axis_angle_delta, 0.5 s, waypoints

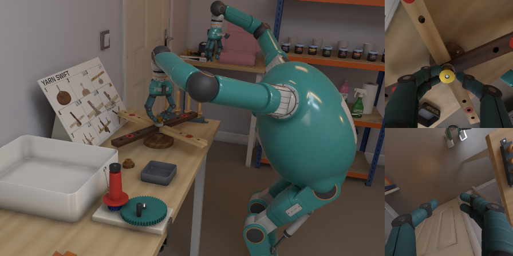R 420 -320 237, 1 1 -100, 41 91 1, 42, tips 0 -30 145, 12 29 147, -12 29 147. L 503 253 106, 0 1 -100, -79 -61 -1, 27, tips 0 22 145, 12 -21 146, -12 -23 147. Base. Camera 78 1530 617, 21 -90 -38, -97 -25 6

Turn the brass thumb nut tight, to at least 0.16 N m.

right position: 0.0 0.0 0.0; gripper: 4.2; thumb: 0.0 0.0 0.0; index: 0.0 0.1 0.0; middle: 0.0 0.0 0.0
left position: 0.2 -0.1 0.1; rotation: 0.00 -0.01 1.00 67.4; gripper: 2.7; thumb: 0.0 0.0 0.0; index: 0.0 0.0 0.0; middle: 0.0 0.3 -0.1
base: 0.0 0.0 0.0
